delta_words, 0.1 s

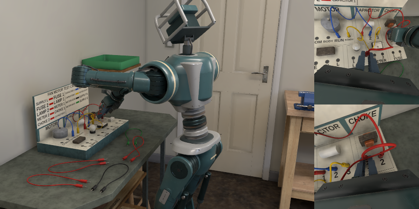R -340 615 1922, -59 76 28, 41 -2 91, 11. L -275 522 1714, -52 75 41, 63 0 78, 11. Base. Camera 701, 0 27 96, 100 -1 0

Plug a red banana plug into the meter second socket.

R left 1 down 3 near 1 tipaway 0 close 11 L right 0 close 11 B500500500
